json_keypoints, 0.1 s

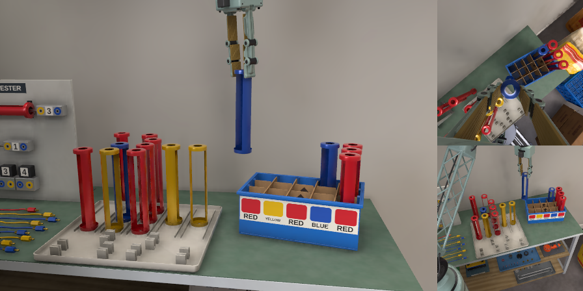R 941 117 1270, 8 2 -100, 14 -99 -1, 53. Base. Camera 374 -948 1311, 41 89 -22, 91 -42 -1
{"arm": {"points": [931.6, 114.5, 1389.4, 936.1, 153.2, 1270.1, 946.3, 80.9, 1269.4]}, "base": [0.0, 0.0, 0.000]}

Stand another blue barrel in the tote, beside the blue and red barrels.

{"arm": {"points": [967.1, 75.8, 1374.8, 975.6, 110.8, 1255.5, 982.7, 43.9, 1255.3]}, "base": [0.0, 0.1, 0.000]}
